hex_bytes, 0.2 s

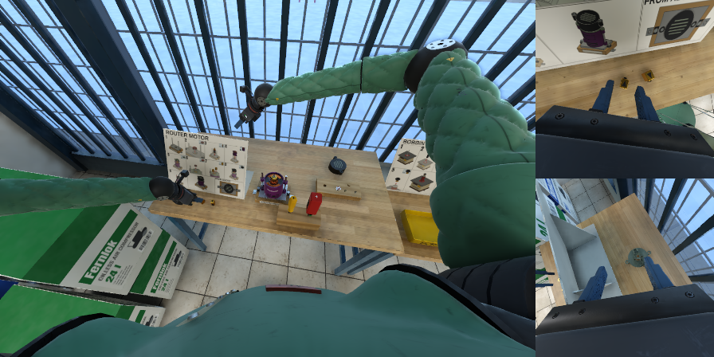R -128 522 747, -57 77 27, 43 0 90, 66. L -335 732 444, 27 90 35, 81 -1 -59, 38. Base. Head -8 52. Camera 796, 0 79 61, 100 0 0

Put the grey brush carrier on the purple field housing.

7EE8D6A21879847760668800800800800800800A72800800800800800
